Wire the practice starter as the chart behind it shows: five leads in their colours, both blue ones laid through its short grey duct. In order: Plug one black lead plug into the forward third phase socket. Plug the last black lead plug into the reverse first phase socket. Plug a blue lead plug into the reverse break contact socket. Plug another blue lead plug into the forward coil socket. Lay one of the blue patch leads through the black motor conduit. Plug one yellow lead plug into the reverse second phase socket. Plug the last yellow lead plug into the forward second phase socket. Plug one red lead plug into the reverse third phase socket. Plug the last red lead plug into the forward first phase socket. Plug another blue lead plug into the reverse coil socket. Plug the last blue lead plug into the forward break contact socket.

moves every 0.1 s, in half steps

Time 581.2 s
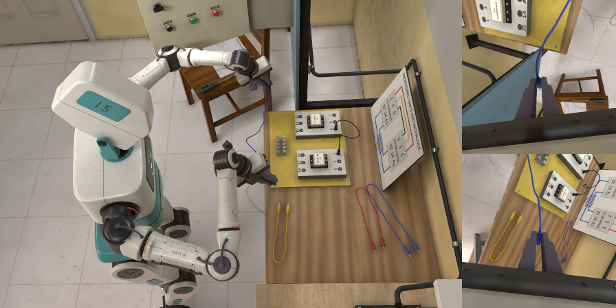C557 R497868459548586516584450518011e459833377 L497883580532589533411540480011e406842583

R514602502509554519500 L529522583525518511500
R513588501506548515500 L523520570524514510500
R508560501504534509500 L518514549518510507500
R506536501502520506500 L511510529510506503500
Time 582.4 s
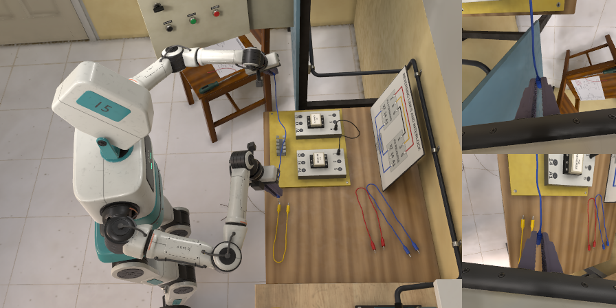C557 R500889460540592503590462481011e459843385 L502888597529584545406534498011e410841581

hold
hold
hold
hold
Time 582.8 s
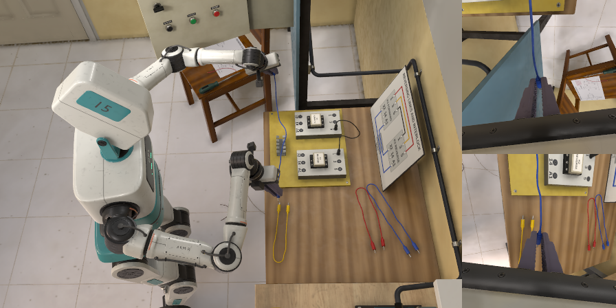C557 R500889460540592503590461481011e459843385 L502888597529584545406534498011e410841581

hold
hold
R500502497 L501502502
R501508494500502500500 L502508506
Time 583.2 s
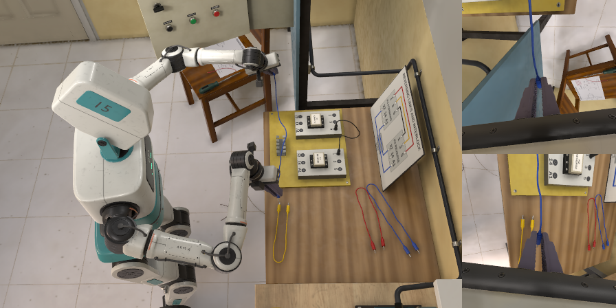C557 R500889459540592503590461481011e459843385 L502888597529584545406534498011e410841581

R501516492 L503516508
R503526488502502499500 L505526511
R506540488 L507540512
R507554490 L509554509500502497500
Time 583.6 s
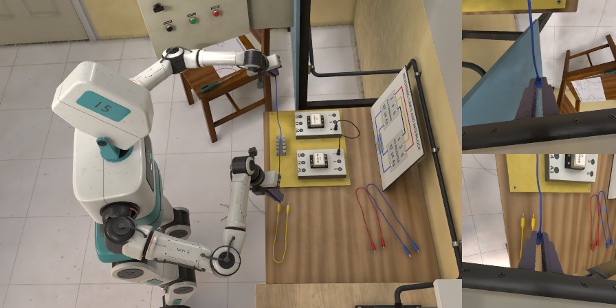C557 R501895457540592503590461480011e458845382 L503894600529584545406533498011e410843580

R511562495 L511562505
R510566497 L511566502
R509562499 L510564500
R506554498 L506558501
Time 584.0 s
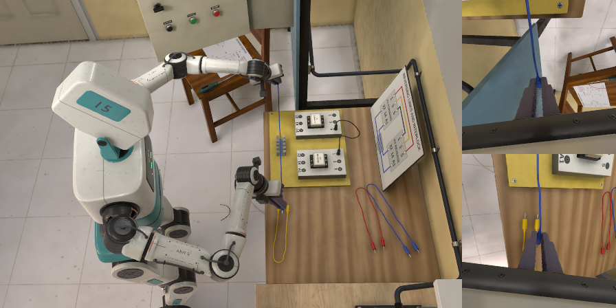C557 R503909456540592503590461480011e456851382 L506908600530584545406534498011e411848578

R502546499 L503548500
R500538500 L501540502
R501530502 L500532500
R504522502500498500500 L502524496500502500500
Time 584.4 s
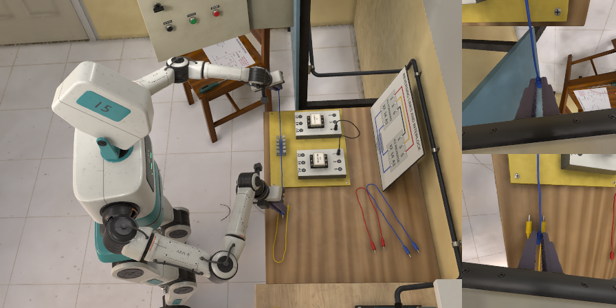C557 R503918456540592503590461480011e454855382 L506917600530584545406534499011e411851576

R509512506500492500500 L509512491500508500500
R517504513500484500500 L517504485500516500500
R524498522503476500500 L523500478499524498500
R530496528504472499500 L529498472496528498500
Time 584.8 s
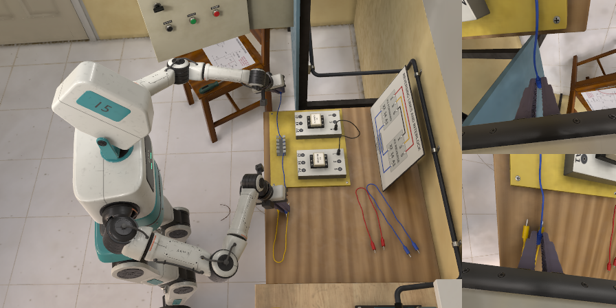C557 R507920459539592508592461490011e454854383 L510919597535584541407535509011e412852575

R531494532509478499500 L530492466490520493500
R530488538516486495500 L528486460481508487500
R526482546525498494500 L521482455470496482500
R524478550531506495500 L519478449462484478500e483512507
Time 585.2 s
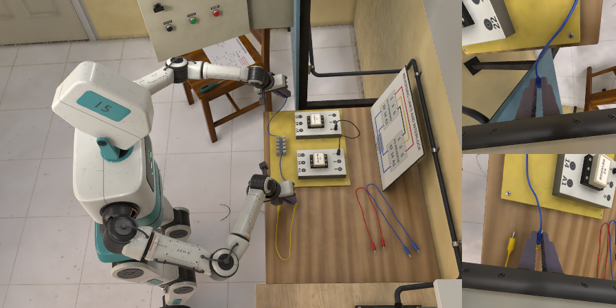C557 R513917468540589523592460495011e455854384 L515916588546585527411545510011e410851577

R524472554536510496500 L519474444455478479500
R524468557539514496500 L518470443450476479500
R523464562542514497500 L518464437446474480500
R523460565546512499500 L518466433441472484500
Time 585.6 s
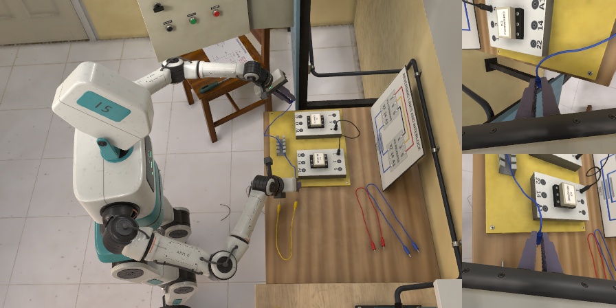C557 R518910481545578544589462475011e453858385 L520910575557582505421556475011e406854578

R524460567547512500500 L518466430441474486500
R522464568546512501500 L517468428439476488500
R518470569546510501500 L514474428439476490500
R517478567547508503500 L511482427436478494500
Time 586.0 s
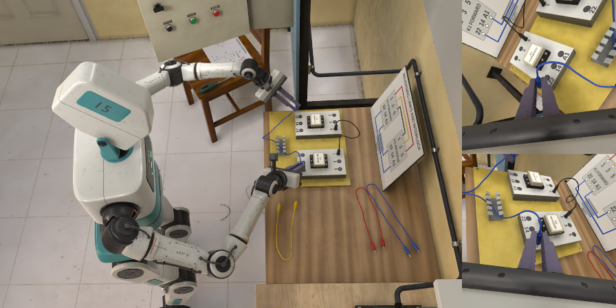C557 R523902496548560564587476457011e450864389 L523903560566573481435542437011e404858577

R513486569545506504500 L509488427437480499500
R511492566544504505500 L507494431441482501500
R507498554536504506500 L505502442450486502500
R507504540528504504500 L504506458461490501500
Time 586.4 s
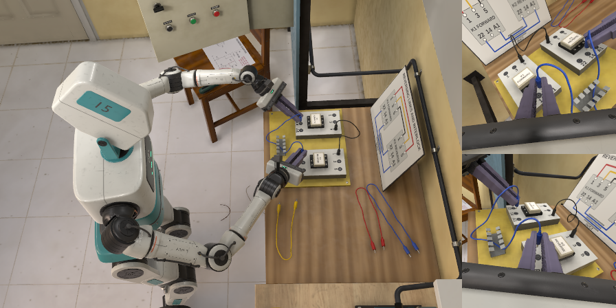C557 R525900510548539578586496449011e447870397 L525901545570559460446509417011e403864574

R505508524517502503500 L501510474477494499500
R501512509 L501512487490498500500
R500510503502500499500 L501512494497500500500
R498508501
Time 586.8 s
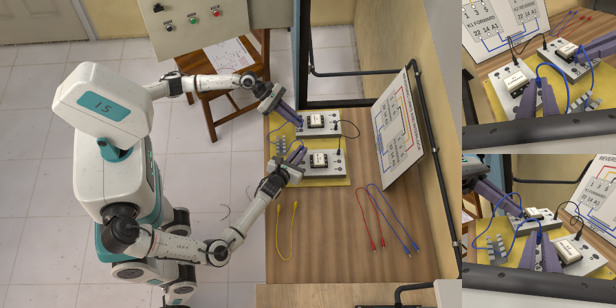C557 R526902513549533581585501448011e447870400 L526904541572554456448499415011e402868571

L498502501
R500500500
hold
hold
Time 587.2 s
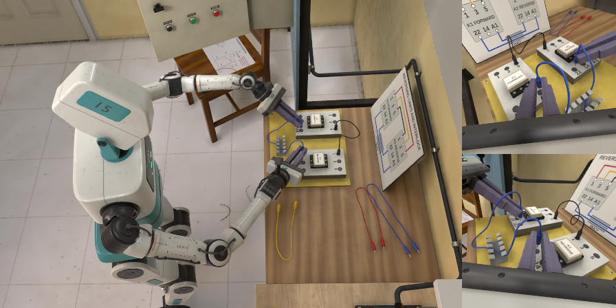C557 R526903513549533581585501448011e447871400 L525904541572554456448500415011e402868571

L496492501500496500500
L491478501500492500500
L483460500500486500500e474492522
L472442498500480500500e466488528
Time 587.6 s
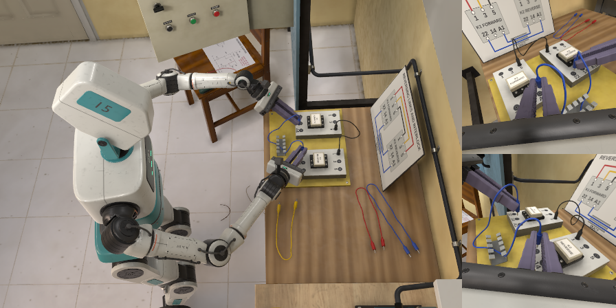C557 R526903513549533581585501448011e447870400 L523897541575554462455500410011e398867574

L464424499500476500500e464482532
L463414497498472501500e472482526
L468412494498472501500
L474412492500472500500
